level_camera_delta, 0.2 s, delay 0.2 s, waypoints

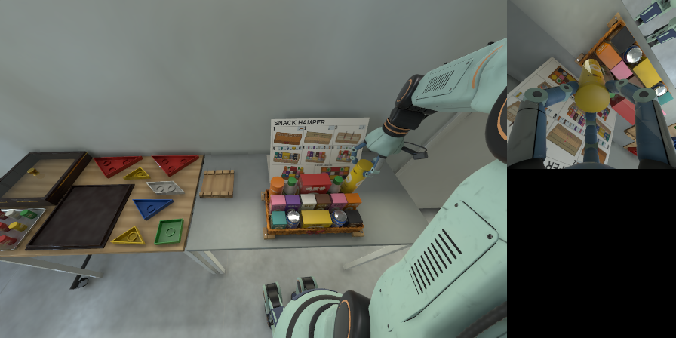R 381 445 371, -1 100 0, -96 -1 -29, 44, tips 0 -30 146, 28 15 146, -26 14 146. Base. Camera 1490, 0 78 63, 100 0 0

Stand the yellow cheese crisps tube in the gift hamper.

R501525500500499499485t500512496i484489493m516494494 B500500500
